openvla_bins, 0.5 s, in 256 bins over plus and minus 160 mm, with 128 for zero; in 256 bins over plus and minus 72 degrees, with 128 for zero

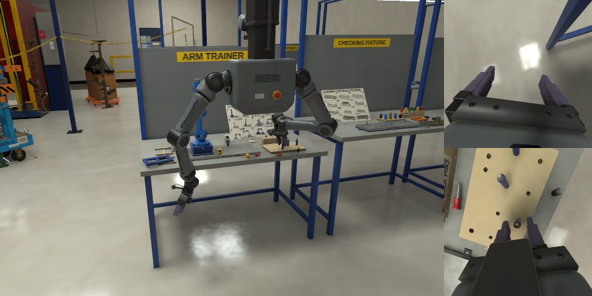R 427 -31 2126, 26 82 51, 71 20 -68, 37. L -268 391 1843, -41 91 9, 16 -3 99, 94. Base. Camera 1456, -2 -95 -31

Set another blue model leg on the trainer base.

130 134 132 128 128 128 1 128 128 128 128 128 128 255 128 128 128
